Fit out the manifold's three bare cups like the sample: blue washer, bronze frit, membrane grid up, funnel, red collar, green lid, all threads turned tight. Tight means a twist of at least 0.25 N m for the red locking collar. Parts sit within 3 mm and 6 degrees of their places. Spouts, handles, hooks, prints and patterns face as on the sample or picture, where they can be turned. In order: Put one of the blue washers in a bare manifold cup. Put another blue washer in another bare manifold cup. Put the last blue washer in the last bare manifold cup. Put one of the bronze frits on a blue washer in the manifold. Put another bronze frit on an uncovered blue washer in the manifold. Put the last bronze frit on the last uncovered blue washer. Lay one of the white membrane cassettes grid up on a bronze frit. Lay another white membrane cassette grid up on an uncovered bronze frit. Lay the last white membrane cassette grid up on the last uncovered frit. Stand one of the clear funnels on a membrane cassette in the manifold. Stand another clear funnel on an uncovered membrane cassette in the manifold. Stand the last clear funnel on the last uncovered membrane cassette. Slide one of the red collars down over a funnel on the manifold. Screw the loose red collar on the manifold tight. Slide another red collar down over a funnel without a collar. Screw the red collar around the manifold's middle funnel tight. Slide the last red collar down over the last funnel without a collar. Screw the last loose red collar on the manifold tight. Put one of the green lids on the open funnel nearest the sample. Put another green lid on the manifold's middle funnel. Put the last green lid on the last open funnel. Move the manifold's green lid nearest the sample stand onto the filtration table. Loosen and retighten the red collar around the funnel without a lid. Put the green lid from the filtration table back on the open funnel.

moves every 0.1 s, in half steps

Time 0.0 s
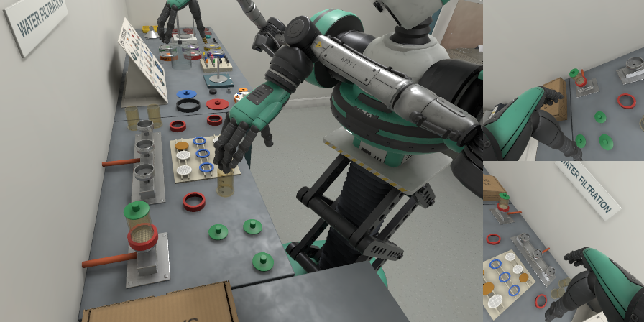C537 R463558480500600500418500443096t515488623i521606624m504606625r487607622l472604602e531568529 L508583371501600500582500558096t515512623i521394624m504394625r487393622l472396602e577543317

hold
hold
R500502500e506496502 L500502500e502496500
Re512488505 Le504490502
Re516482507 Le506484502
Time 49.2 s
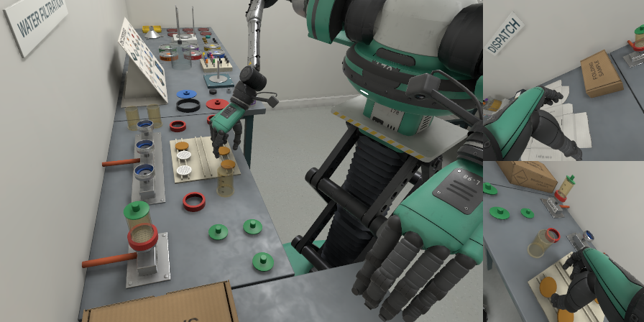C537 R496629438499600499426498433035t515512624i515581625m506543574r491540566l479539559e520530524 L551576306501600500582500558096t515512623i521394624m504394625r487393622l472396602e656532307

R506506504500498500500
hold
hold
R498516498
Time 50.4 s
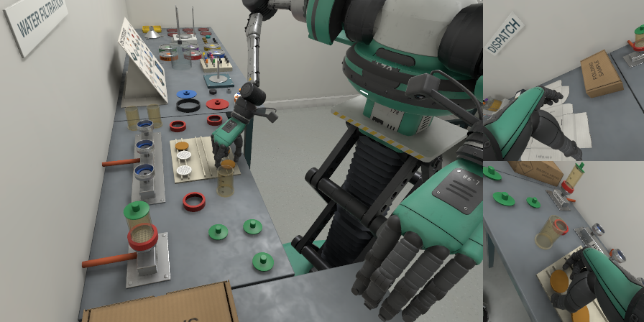C537 R497641438499600499426498432035t515512624i515581625m506543574r491540566l479539559e519540523 L551576306501600500582500558096t515512623i521394624m504394625r487393622l472396602e656532307

hold
hold
hold
Rt500506500i500495500
hold
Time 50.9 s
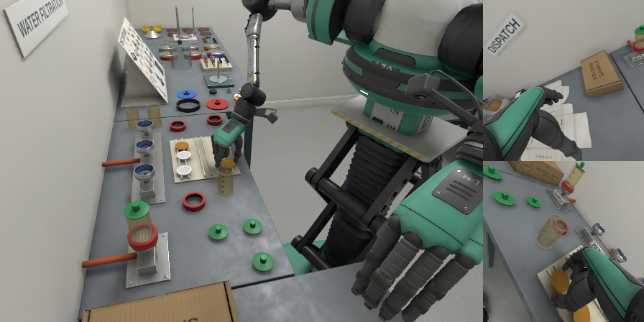C537 R497641438499600499426498432031t515515624i515579625m506543574r491540566l479539559e519540523 L551576306501600500582500558096t515512623i521394624m504394625r487393622l472396602e656532307

Ri500495500
Rt500504500i500495500
hold
Rt501500500i500499500
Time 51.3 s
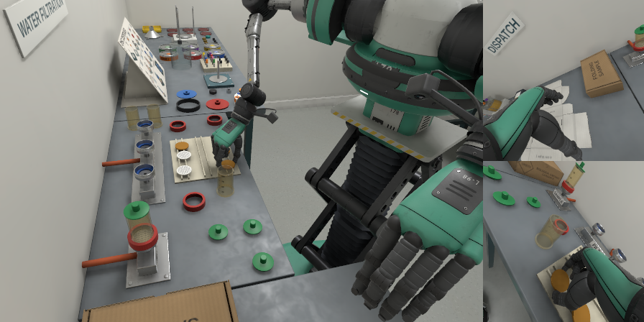C537 R497641438499600499426498432027t515518624i515575625m506543574r491540566l479539559e519540523 L551576306501600500582500558096t515512623i521394624m504394625r487393622l472396602e656532307

Rt501503500i501496500m500500498r499500499l500500499
Rm500500497r500500497l500500498
Rt500505499i501495499m500500497r500500497l500500497
Rt500506499i500495499m500500497r500500497
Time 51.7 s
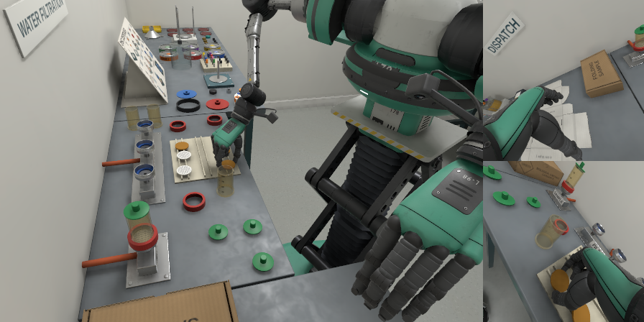C537 R497641438499600499426498432026t515518624i515574625m506543571r490540563l479539557e519540523 L551576306501600500582500558096t515512623i521394624m504394625r487393622l472396602e656532307

Rr500501498l500501498
Rt500505500
Rm500500499r500501499
R500494500
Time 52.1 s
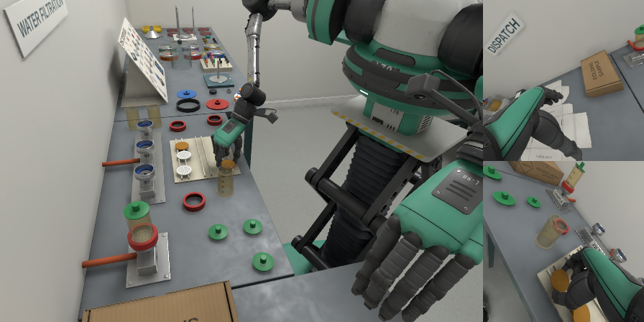C537 R497641438499600499426498432026t515518625i515574625m506543569r490541561l479540555e519540523 L551576306501600500582500558096t515512623i521394624m504394625r487393622l472396602e656532307

R500482500
R488470493
R465460484
R440458472
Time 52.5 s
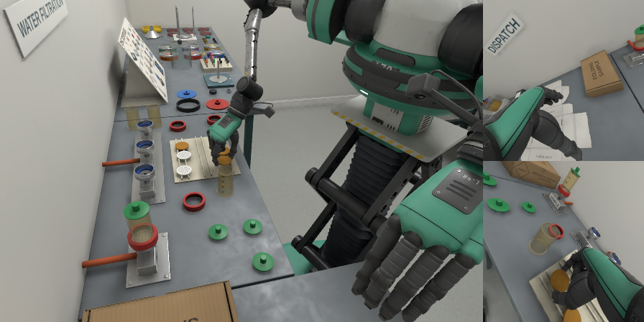C537 R492634436499600499426498432026t515518625i515574625m506543569r490541561l479540555e519537523 L551575306501600500582500558096t515512623i521394624m504394625r487393622l472396602e656532307

R417460461
R407462456
R403462454
R405462454
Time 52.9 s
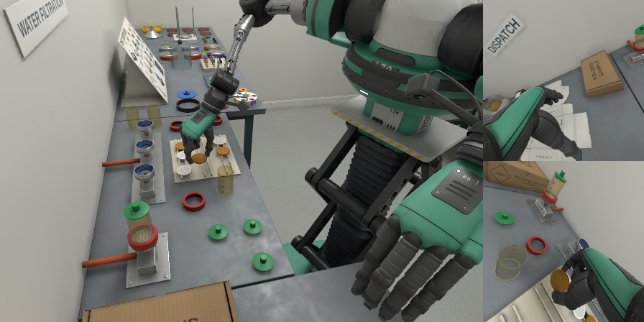C537 R474627427499600499426498433026t515518625i515574625m506543569r490541561l479540555e516544520 L551576306501600500582500558096t515512623i521394624m504394625r487393622l472396602e656532307

R405460454
R407458454e469544456
R407454454e465538448
R411454456
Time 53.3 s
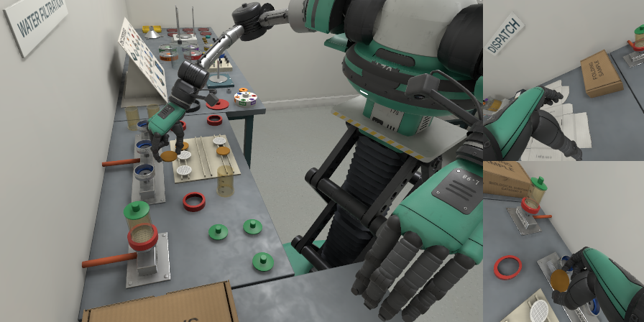C537 R455619417499600499426499433026t515518625i515574625m506543569r490541561l479540555e510553511 L551576306501600500582500558096t515512623i521394624m504394625r487393622l472396602e656532307

R417454459
R434466466
R452484475
R473498486
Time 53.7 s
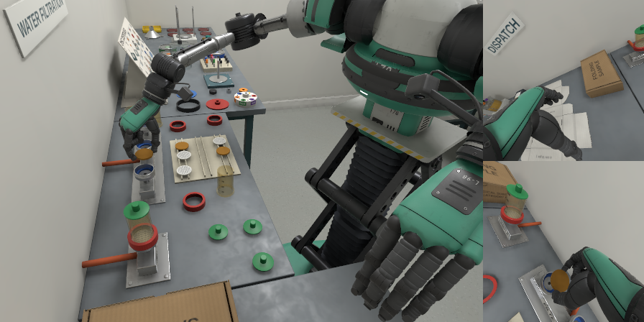C537 R442613410499600499426499433026t515518625i515574625m506543569r490541561l479540555e505559501 L551576306501600500582500558096t515512623i521394624m504394625r487393622l472396602e656532307

R488500495
hold
R500500500
hold
R500508500
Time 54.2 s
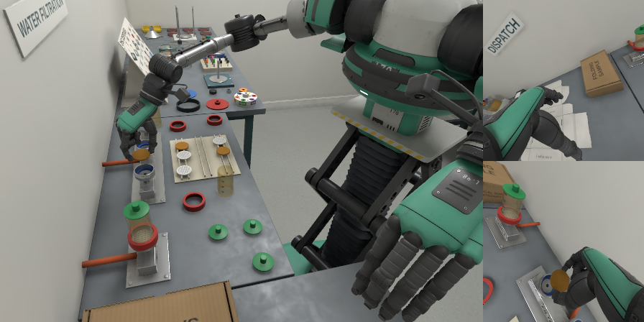C537 R441613410498600499426498433026t515518625i515574625m506543569r490541561l479540555e505559499 L551576306501600500582500558096t515512623i521394624m504394625r487393622l472396602e656532307

R500520500
R500530500t499505499
R500534500
R500530502
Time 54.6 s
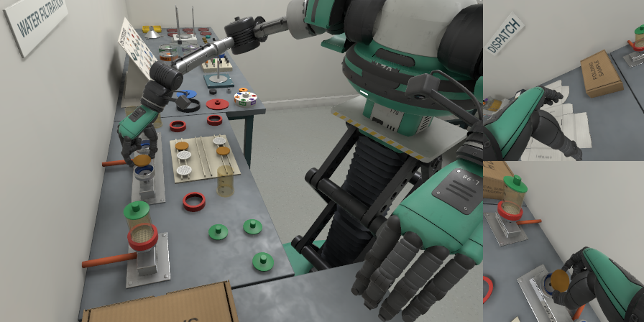C537 R441619410498600499426498433026t514518624i515574625m506543569r490541561l479540555e505561499 L551576306501600500582500558096t515512623i521394624m504394625r487393622l472396602e656532307

R500522500
R500516500
R500512500
hold
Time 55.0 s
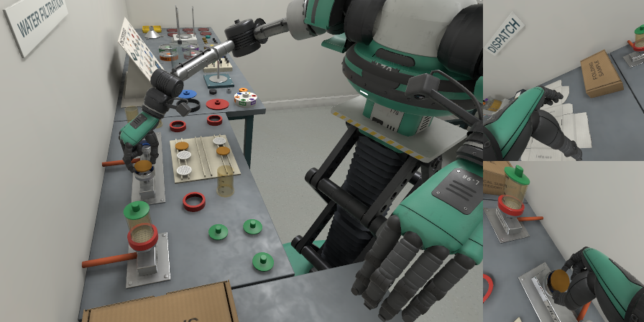C537 R441623410498600499426498433026t514518624i515574625m506543569r490541561l479540555e505563498 L551576306501600500582500558096t515512623i521394624m504394625r487393622l472396602e656532307

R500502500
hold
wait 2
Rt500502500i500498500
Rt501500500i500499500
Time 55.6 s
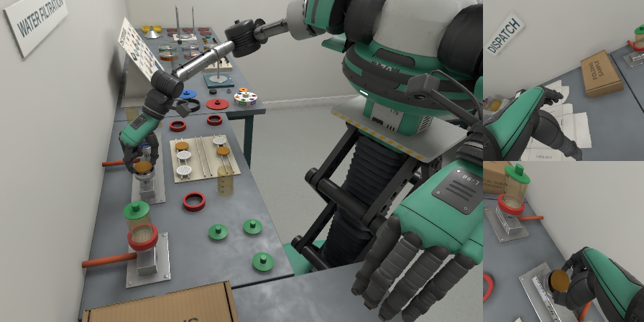C537 R441623410498600499426498433026t514518624i515575625m506543569r490541561l479540555e505563498 L551576306501600500582500558096t515512623i521394624m504394625r487393622l472396602e656532307

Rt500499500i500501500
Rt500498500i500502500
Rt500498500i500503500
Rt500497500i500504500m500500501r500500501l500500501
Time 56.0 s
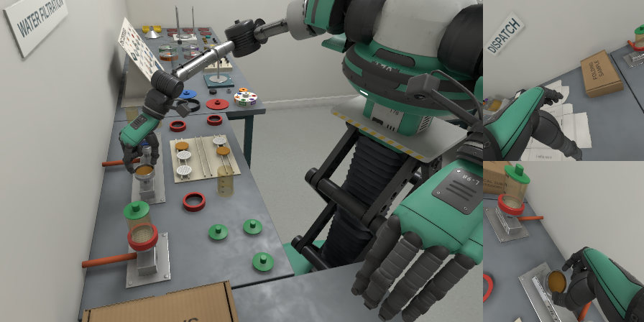C537 R441623410498600499426498433030t514516624i515577625m506543569r490541561l479540555e505563498 L551576306501600500582500558096t515512623i521394624m504394625r487393622l472396602e656532307

Rm500500503r500500502l500500502
Rm500500504
Rm500500504r500500502l500500502
Rr500500502
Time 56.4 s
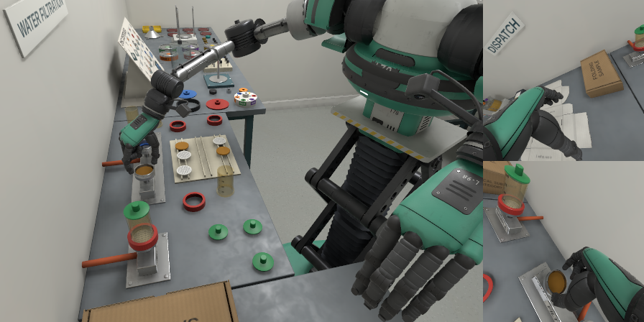C537 R441623410498600499426498433032t514514624i515580625m506543573r490541564l478540558e505563498 L551576306501600500582500558096t515512623i521394624m504394625r487393622l472396602e656532307

Rt501500500
Rm500500501r500500502l500499501
hold
Rr500499501
Rl501500501
R502492502t500498500i500502500
R502482502500502500500
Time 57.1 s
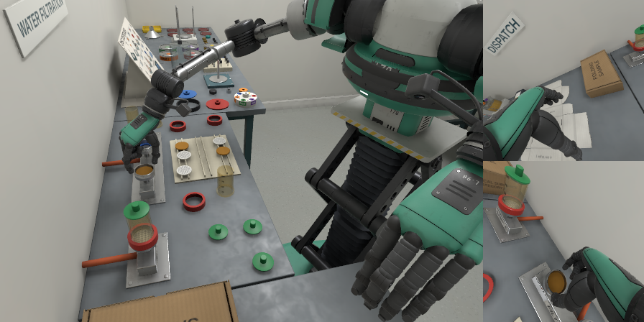C537 R441622410498600499426498433034t515513624i515581625m506543574r490540566l479539560e505563498 L551576306501600500582500558096t515512623i521394624m504394625r487393622l472396602e656532307

R515472513500504500500t500498500
R536470530500506500500
R559480552500510498500
R576498567500512498500
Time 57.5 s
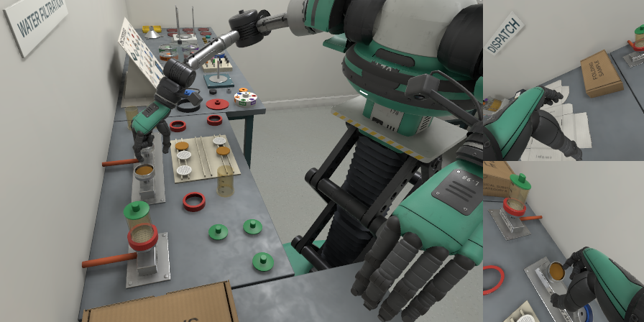C537 R449618418498600499422498437035t515512624i515582625m506543574r490540566l479539560e508557506 L551576306501600500582500558096t515512623i521394624m504394625r487393622l472396602e656532307

R585512577502512500500
R587518577502512500500
R587518577500514498500
R587520577500514498500
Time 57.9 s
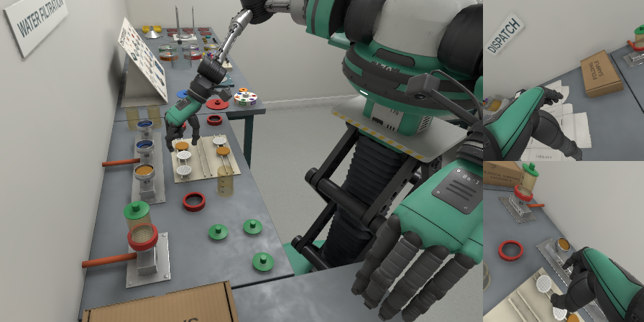C537 R467621433498600499417498444035t515512624i515582625m506543574r490540566l479539560e516542520 L551576306501600500582500558096t515512623i521394624m504394625r487393622l472396602e656532307

R589520578500512498500
R589518576500512498500
R585518575500512498500e533428514
R579520569500512500500e533448514
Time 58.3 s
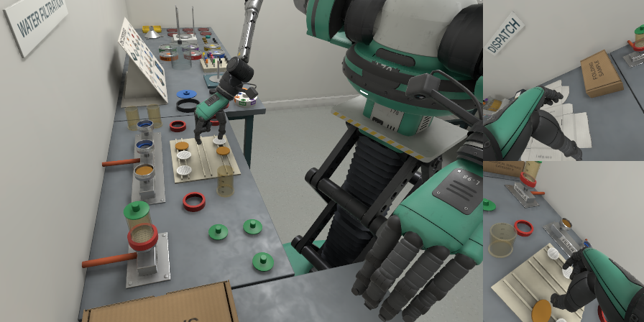C537 R484625449498600499413498451035t515512624i515582625m506543574r490540566l479539560e522523525 L551575306501600500582500558096t515512623i521394624m504394625r487393622l472396602e656532307

R564524556500510500500
R545528539500508498500
R523522521
R509510509
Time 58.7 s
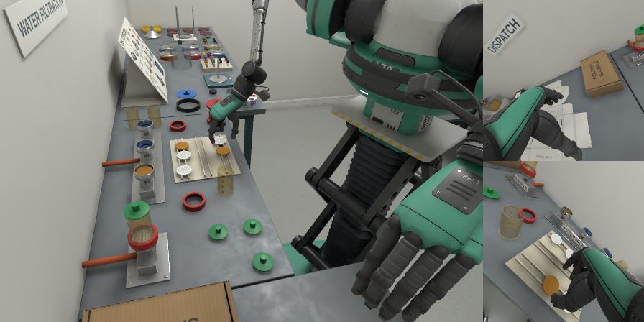C537 R492629456499600499411498455035t515512624i515582625m506543574r490540566l479539560e526520526 L551576306501600500582500558096t515512623i521394624m504394625r487393622l472396602e656532307

hold
R500500500
R500500500500502500500
hold
hold
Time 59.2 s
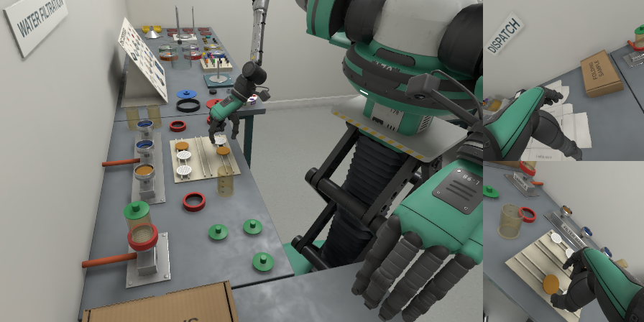C537 R492629457499600499410499456035t515512624i515582625m506543574r490540566l479539560e526520526 L551576306501600500582500558096t515512623i521394624m504394625r487393622l472396602e656532307

R498516500
R498534500
R498544500
R498540500500500502500
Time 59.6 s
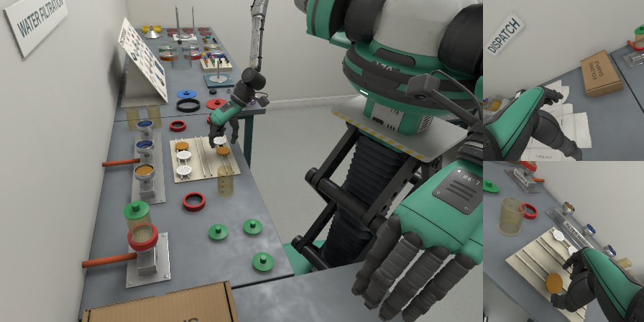C537 R492635456499600499410499456035t515512624i515582625m506543574r490540566l479539560e524525526 L551576306501600500582500558096t515512623i521394624m504394625r487393622l472396602e656532307

R500532502
R500524500
R500514500
R500510500
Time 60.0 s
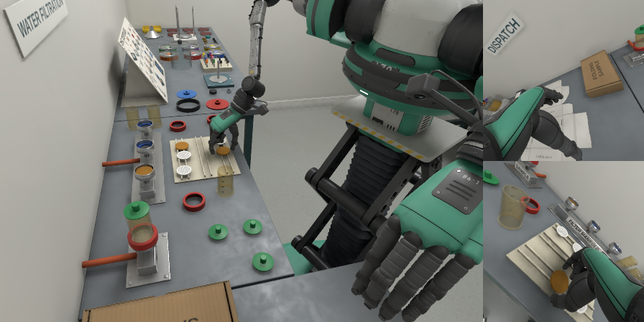C537 R492640457498600499410498456035t515512624i515582625m506543574r490540566l479539560e522530525 L551576306501600500582500558096t515512623i521394624m504394625r487393622l472396602e656532307

hold
hold
hold
Rt500503500i500497500
Rt500505500i500495500
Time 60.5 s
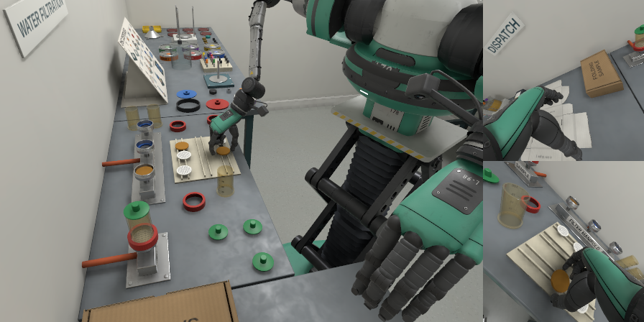C537 R492641457498600499410498456033t515513624i515580625m506543574r490540566l479539560e522530525 L551576306501600500582500558096t515512623i521394624m504394625r487393622l472396602e656532307

Rt500505500i500495500
Rt500504500i500495500
Rt500504500i500495500
Rt500504500
Rt500501500
Rt500503499i501496499m500500498r500501498l500500498
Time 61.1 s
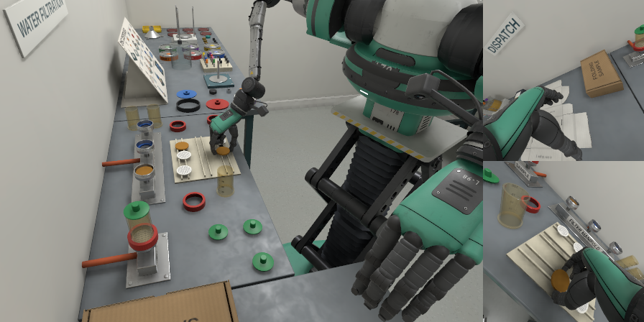C537 R492641457498600499410498456026t515518625i515575626m506543574r490540566l479539560e522530525 L551576306501600500582500558096t515512623i521394624m504394625r487393622l472396602e656532307

Rm500500497r500500497
Rt500505499i500495499m500500497l500500497
Ri500495500m500500497r500500497
Rm500500497l500500498
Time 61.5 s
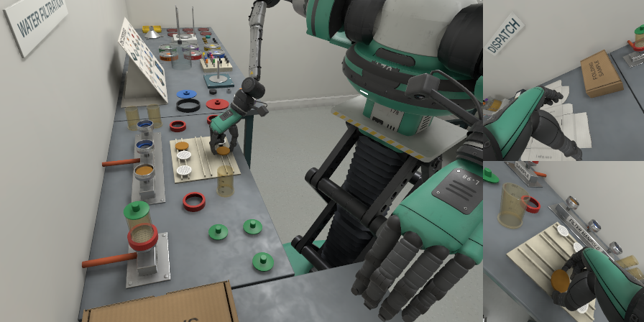C537 R492641457498600499410498456026t515518624i515574625m506543571r491540563l479540557e522530525 L551576306501600500582500558096t515512623i521394624m504394625r487393622l472396602e656532307

hold
R500498500
R500488500
R496476498t501505500r499501499l500501499
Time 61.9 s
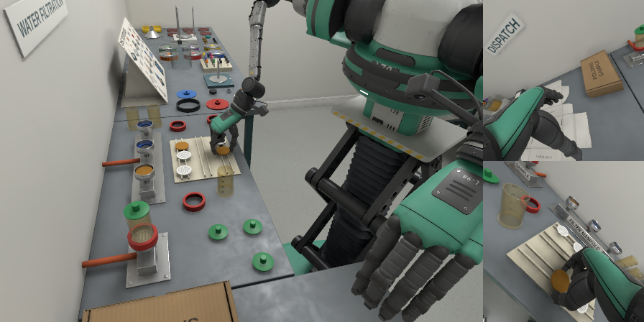C537 R492640457498600499410498456026t515518624i515574626m506543569r491540561l479540556e522530525 L551576306501600500582500558096t515512623i521394624m504394625r487393622l472396602e656532307

R476464494
R451458489
R425458483500498500500
R408462478
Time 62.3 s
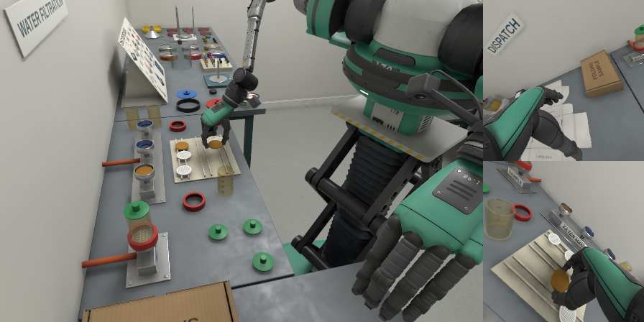C537 R483633455498600499410498456026t515518625i515574626m506543569r490541560l478541555e523526526 L551575306501600500582500558096t515512623i521394624m504394625r487393622l472396602e656532307

R398462476
R398462474500500500500
R398460474
R402460474
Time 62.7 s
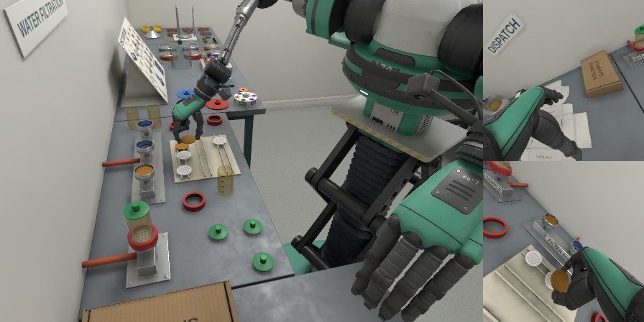C537 R462625449498600499410498455026t515518625i515574626m506543569r490541560l478541555e520531524 L551576306501600500582500558096t515512623i521394624m504394625r487393622l472396602e656532307

R402456474
R404454474
R410454476
R420458477
